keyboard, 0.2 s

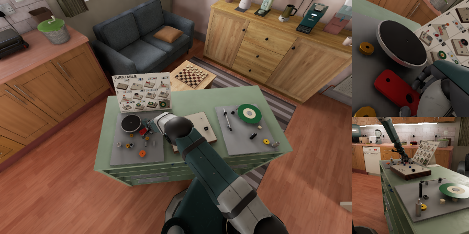R -195 926 478, 1 100 0, -59 0 81, 22, tips 17 21 106, 17 73 107, 6 44 65. Base. Head 32 58. Camera 942, 0 85 53, 100 0 0

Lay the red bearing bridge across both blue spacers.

> r4 x15
